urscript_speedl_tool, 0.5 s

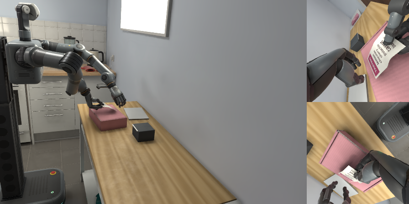R -318 546 1460, 82 31 48, -26 95 -17, 0, tips 17 41 123, 24 52 125, 6 53 125, -13 48 121. L -208 555 1526, 28 95 13, -62 8 78, 30, tips 17 -24 123, 26 -71 125, 6 -71 124, -15 -72 121. Base. Camera 1478, 3 32 95, 100 -9 0

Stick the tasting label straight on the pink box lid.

speedl(in_tool([-0.004, 0.002, 0.000, 0.00, 0.00, 0.00]), a=5) # right
rq_move(255) # right
set_thumb([0.002, 0.000, 0.000]) # right
set_index([0.000, 0.000, 0.000]) # right
set_middle([0.000, -0.003, -0.002]) # right
set_ring([0.000, 0.000, 0.000]) # right
speedl(in_tool([0.000, 0.000, 0.000, 0.00, 0.00, 0.00]), a=5) # left
rq_move(164) # left
set_thumb([-0.002, 0.008, 0.002]) # left
set_index([0.000, -0.003, 0.000]) # left
set_middle([0.000, 0.000, 0.000]) # left
set_ring([0.000, 0.000, 0.000]) # left
set_base([0.000, 0.000, 0.000])
